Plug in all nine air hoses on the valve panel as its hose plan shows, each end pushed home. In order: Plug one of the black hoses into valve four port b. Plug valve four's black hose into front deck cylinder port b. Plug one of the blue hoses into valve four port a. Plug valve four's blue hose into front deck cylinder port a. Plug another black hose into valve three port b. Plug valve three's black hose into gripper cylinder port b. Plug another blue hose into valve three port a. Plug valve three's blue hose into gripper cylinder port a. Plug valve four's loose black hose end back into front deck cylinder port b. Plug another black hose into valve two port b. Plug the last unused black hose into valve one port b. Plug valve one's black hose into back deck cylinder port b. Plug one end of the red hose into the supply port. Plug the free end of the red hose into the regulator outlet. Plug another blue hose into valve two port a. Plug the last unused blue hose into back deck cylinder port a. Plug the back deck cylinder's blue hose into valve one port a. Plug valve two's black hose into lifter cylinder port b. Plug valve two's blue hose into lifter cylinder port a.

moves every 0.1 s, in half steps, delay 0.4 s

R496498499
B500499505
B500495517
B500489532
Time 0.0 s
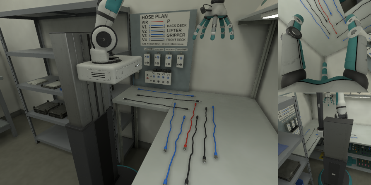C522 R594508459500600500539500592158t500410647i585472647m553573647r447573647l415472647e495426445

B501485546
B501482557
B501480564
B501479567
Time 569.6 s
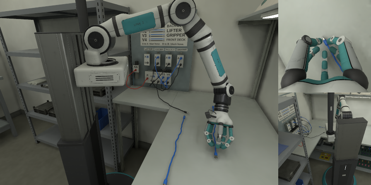C522 R585622386479585451533553578033t500475647i523493647m514520646r486520647l477492647e542484421

R500504500t500503499i496501499m498497499r502497499l504501499
R499504502t500506498i492502497m495494497r504494497l508502497
R499506504t500506497i491503496m494493496r505493496l509503496
R499504504t500504498i494502497m497496498r503496498l505502497
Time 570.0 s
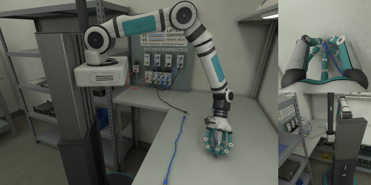C522 R584626385479585451533553578033t500475647i524493647m515520647r485520646l477492647e543486420

R500502503t500503499i496502498m497496499r503496499l504502498
R500500503t500496502i504499503m503504503r497505503l495499503
Rt500499502i502499503m501502503r499502503l498499503
Rt500501502i501499503m499501503r500501503l499499503
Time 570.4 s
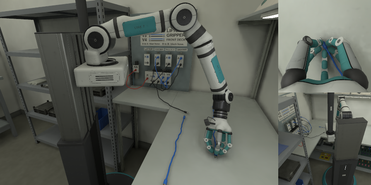C522 R585628386479585451533553578018t500482644i515495644m510513644r489514643l485495643e543488420

Ri497501501m499500502r501500502l502500501
Rt500504500i496501500m498499501r502499501l504501500
R497502498t500505500i496501500m498498501r503498501l504502500
Rt500502500i497501499m498499500r502500500l502501499
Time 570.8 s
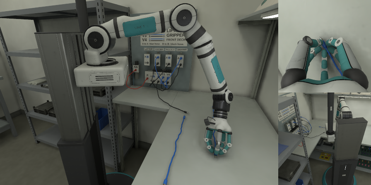C522 R585627386479585451533553578019t500481646i517495646m510513645r489513645l483494646e543488421

Rt500505498i493502496m495495497r505496497l507502496
Rt500506497i490504495m493493495r507494495l509503495
hold
R498496499t500503498i495502497m494495496r505496497l505502498
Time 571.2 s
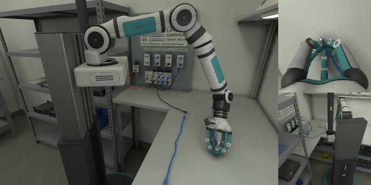C522 R585627386479585451533553578012t500486646i513495647m510510646r490510646l486496646e543488421

R498492499t500497502i503500502m500502501r500503502l497499503
R499488502t500499500i500501500m498500499r502501500l498500501
R499480504t500503499i495502498m495496497r505496497l503501498
R501468506t500501501i501500501m498500500r502500500l499500501
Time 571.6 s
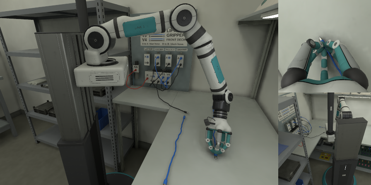C522 R585628386479585451533553578009t500488645i509497645m509509646r491509645l490497644e543488421

R504456508t500501500i498501499m497498499r503498499l502501500
R504446511t500504498i493502496m494494496r506494496l506502497
R504446511t500500499i501500500m498500499r503499499l499500500
R501454508t500500501m498500500r503500500
